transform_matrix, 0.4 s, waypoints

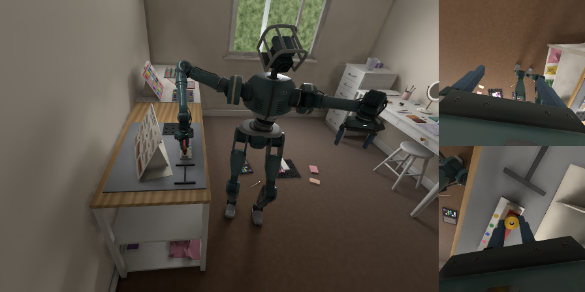R 262 -472 94, 0 0 -100, 82 -57 0, 29. L 478 327 400, 0 0 -100, 0 -100 0, 110. Base. Camera 1323 -168 906, -81 -7 -59, -13 99 7
right matrix: 0.567 0.823 -0.005 0.262 0.823 -0.567 -0.003 -0.472 -0.005 -0.002 -1.000 0.094; gripper: 0.029
left matrix: 1.000 0.000 0.000 0.478 0.000 -1.000 0.000 0.327 0.000 0.000 -1.000 0.400; gripper: 0.110
base: 0.000 0.000 0.000

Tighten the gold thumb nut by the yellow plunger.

right matrix: 0.705 0.710 -0.005 0.263 0.710 -0.705 -0.002 -0.472 -0.005 -0.003 -1.000 0.094; gripper: 0.000
